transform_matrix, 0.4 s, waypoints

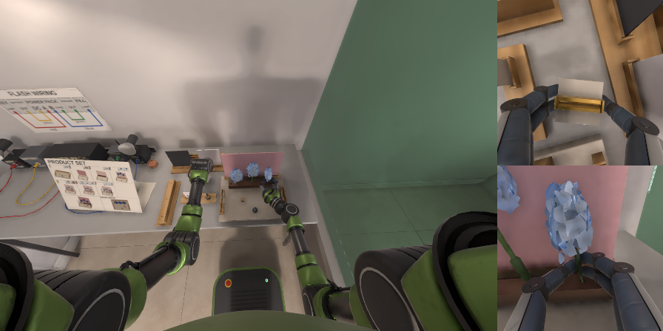R 597 -145 872, 98 -1 -19, -1 -100 0, 2, tips 0 -11 146, 12 7 145, -12 9 145. L 664 226 844, 10 29 -95, 94 -35 -1, 50, tips 0 33 145, 12 -34 146, -12 -34 147. Base. Camera 108 -4 1669, 60 -4 -80, -6 -100 0
right matrix: 0.193 -0.007 0.981 0.597 0.002 -1.000 -0.007 -0.145 0.981 0.003 -0.193 0.872; gripper: 0.002; thumb: 0.000 -0.011 0.146; index: 0.012 0.007 0.145; middle: -0.012 0.009 0.145
left matrix: 0.336 0.936 0.102 0.664 0.890 -0.352 0.291 0.226 0.309 -0.007 -0.951 0.844; gripper: 0.050; thumb: 0.000 0.033 0.145; index: 0.012 -0.034 0.146; middle: -0.012 -0.034 0.147
base: 0.000 0.000 0.000

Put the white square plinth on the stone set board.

right matrix: 0.194 -0.007 0.981 0.597 0.002 -1.000 -0.007 -0.145 0.981 0.003 -0.194 0.867; gripper: 0.000; thumb: 0.000 -0.001 0.142; index: 0.012 -0.002 0.141; middle: -0.012 0.000 0.142
left matrix: 0.336 0.936 0.103 0.664 0.890 -0.352 0.291 0.226 0.309 -0.007 -0.951 0.844; gripper: 0.036; thumb: 0.000 0.014 0.140; index: 0.012 -0.018 0.143; middle: -0.012 -0.018 0.143
